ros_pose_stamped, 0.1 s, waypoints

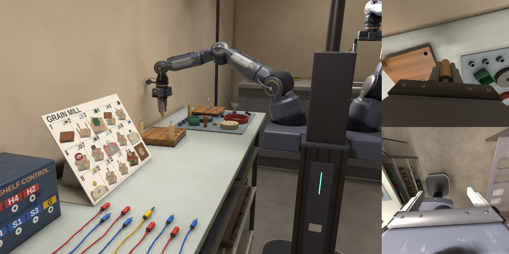R 403 -189 399, 0 0 -100, 0 -100 0, 110. L 92 794 116, 0 0 -100, 97 -26 0, 23. Base. Camera -1403 82 474, 90 33 -27, 35 -94 0
right_pose: {position: {x: 0.4029, y: -0.1888, z: 0.3993}, orientation: {x: -1.000, y: 0.001, z: 0.001, w: 0.000}}
right_gripper: {position: 0.1100}
left_pose: {position: {x: 0.0919, y: 0.7940, z: 0.1158}, orientation: {x: -0.793, y: -0.609, z: 0.002, w: 0.001}}
left_gripper: {position: 0.0230}
base: {forward: 0.0000, left: 0.0000, turn_left: 0.000}

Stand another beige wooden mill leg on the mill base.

right_pose: {position: {x: 0.4023, y: -0.1886, z: 0.3989}, orientation: {x: -1.000, y: 0.001, z: 0.000, w: 0.000}}
left_pose: {position: {x: 0.0335, y: 0.8099, z: 0.1068}, orientation: {x: -0.744, y: -0.668, z: 0.001, w: 0.002}}
left_gripper: {position: 0.0110}
base: {forward: 0.0001, left: -0.0002, turn_left: 0.000}
